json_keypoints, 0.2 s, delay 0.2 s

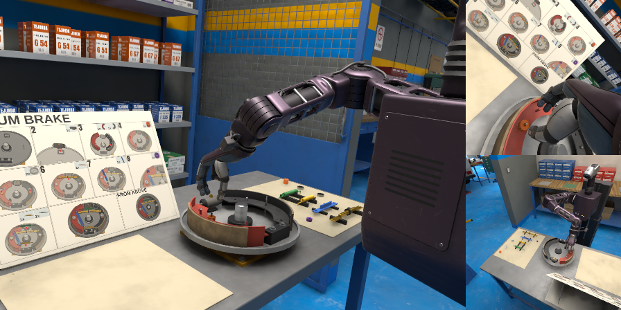R 455 131 128, 0 0 -100, 95 31 0, 32, tips 13 17 105, 20 61 105, 5 62 105, -8 33 55, -18 32 50. Base. Camera -201 473 378, 84 -49 -22, -49 -87 8
{"arm": {"points": [455.0, 130.5, 247.7, 430.4, 122.9, 127.7, 479.5, 138.9, 127.7], "thumb": [13.0, 17.3, 104.6], "index": [20.2, 61.3, 105.2], "middle": [4.9, 61.8, 105.3], "ring": [-8.0, 33.3, 55.5], "little": [-17.6, 32.5, 50.1]}, "base": [0.0, 0.0, 0.000]}

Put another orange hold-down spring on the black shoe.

{"arm": {"points": [454.2, 132.7, 247.8, 429.5, 124.7, 127.8, 478.8, 140.8, 127.8], "thumb": [13.1, 17.2, 104.6], "index": [20.2, 61.4, 105.2], "middle": [4.8, 61.9, 105.2], "ring": [-8.1, 33.4, 55.5], "little": [-17.8, 32.9, 49.7]}, "base": [6.8, -32.2, 0.034]}
